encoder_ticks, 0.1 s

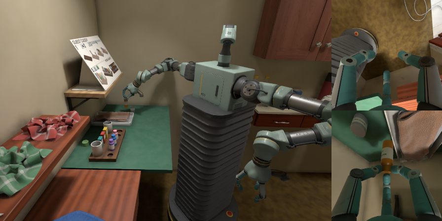R joints 98 108 -113 116 62 -73 36, 324 -672 965, 40 -50 -77, 92 24 32, 15, tips 0 -19 146, 15 9 146, -8 5 143. L joints 22 96 -51 137 94 -79 -50, 245 415 905, 0 0 -100, 50 87 0, 60, tips 0 38 146, 33 -19 146, -33 -19 146. Torso joints 413. Base. Camera 857 648 1511, -52 -74 -43, -82 57 4
3157,3273,765,3373,2754,1214,2462,15,0,-19,146,15,9,146,-8,5,143,2303,3140,1468,3612,3123,1149,1480,60,0,38,146,33,-19,146,-33,-19,146,413,0,0,2048

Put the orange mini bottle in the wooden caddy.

3159,3235,756,3461,2753,1139,2555,0,0,-14,144,10,2,143,-8,4,143,2305,3144,1471,3615,3129,1147,1479,60,0,38,146,33,-19,146,-33,-19,146,410,0,0,2048
